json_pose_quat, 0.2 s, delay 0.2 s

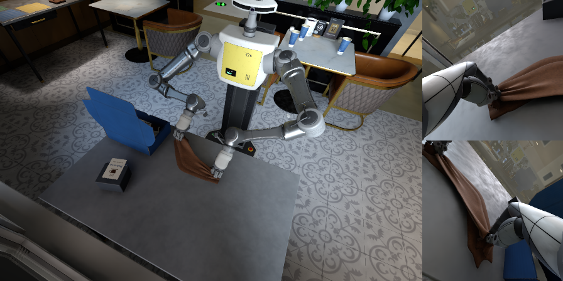R 517 -171 39, 13 -20 -97, 99 5 12, 0, tips 17 42 135, 19 57 136, 7 53 136, -11 52 132. L 635 104 30, 8 -10 -99, -100 -5 -7, 0, tips 18 -50 133, 28 -51 135, 5 -55 136, -11 -52 132. Base. Camera 1178 273 947, -61 -23 -76, -42 90 6
{"right": {"position": [0.517, -0.171, 0.039], "rotation": [0.116, 0.689, 0.715, -0.028], "gripper": 0.000, "thumb": [0.017, 0.042, 0.135], "index": [0.019, 0.057, 0.136], "middle": [0.007, 0.053, 0.136], "ring": [-0.011, 0.052, 0.132]}, "left": {"position": [0.635, 0.104, 0.030], "rotation": [0.010, 0.723, -0.688, 0.064], "gripper": 0.000, "thumb": [0.018, -0.050, 0.133], "index": [0.028, -0.051, 0.135], "middle": [0.005, -0.055, 0.136], "ring": [-0.011, -0.052, 0.132]}, "base": [0.000, 0.000, 0.000]}

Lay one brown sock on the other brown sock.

{"right": {"position": [0.517, -0.171, 0.021], "rotation": [0.116, 0.688, 0.715, -0.028], "thumb": [0.021, 0.074, 0.120], "index": [0.021, 0.040, 0.128], "middle": [0.006, 0.043, 0.130]}, "left": {"position": [0.635, 0.104, 0.021], "rotation": [0.010, 0.723, -0.688, 0.063], "thumb": [0.021, -0.073, 0.122], "index": [0.020, -0.036, 0.127], "middle": [0.005, -0.044, 0.130], "ring": [-0.011, -0.052, 0.131]}}
